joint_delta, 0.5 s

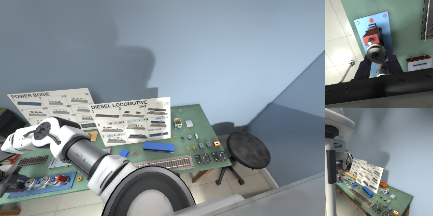R joints -40 93 -112 60 -76 73 12, 482 606 49, 0 0 -100, 100 -9 0, 36. Torso joints 684. Base. Camera 247 -19 675, 66 -16 -73, -23 -97 0

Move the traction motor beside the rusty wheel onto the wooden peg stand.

R504511506508505509502466 B500500500
